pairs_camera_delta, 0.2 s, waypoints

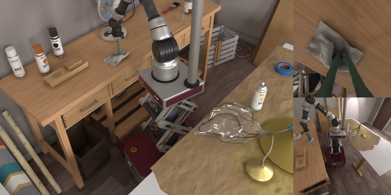R -193 -304 2104, 3 72 69, -9 -69 72, 2. Camera 2111, -3 -72 -69

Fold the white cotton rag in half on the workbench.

position x=+0 y=+1 z=+2 rotation rx=+0.2 ry=+0.1 rz=+0.1 grip=-2
